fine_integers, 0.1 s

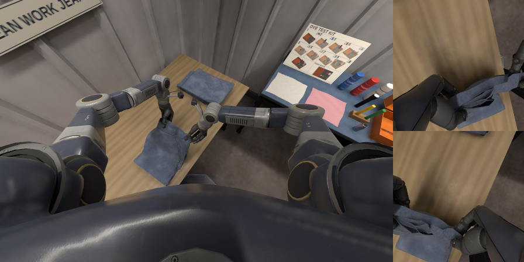R 352 47 1006, -43 71 -56, 44 -37 -81, 6, tips 15 33 126, 22 53 126, 4 54 127, -13 48 122, -28 49 110. L 424 175 999, -87 21 -45, -40 23 89, 12, tips 15 -27 124, 22 -55 127, 4 -53 126, -13 -48 122, -28 -88 109. Base. Head 0 66. Camera 95 1 1673, 41 0 -91, 0 -100 0
35249,4682,100631,-20287,-7783,2079,593,1464,3269,12593,2198,5323,12644,434,5401,12709,-1269,4797,12215,-2797,4914,10966,42441,17514,99942,12531,-18109,-10134,1165,1513,-2729,12423,2173,-5453,12652,363,-5335,12648,-1250,-4757,12157,-2751,-8750,10945,0,0,0,15,11499

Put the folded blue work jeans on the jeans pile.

35275,4610,100874,-20308,-7831,2003,0,1739,5795,11717,2002,3934,12092,439,4536,12223,-1255,4734,12186,-2790,4999,10960,42386,17433,100253,12584,-18168,-10097,38,1642,-4537,11880,2034,-4187,12151,390,-4665,12239,-1232,-4760,12161,-2730,-8769,10939,-5,7,-3,9,11490
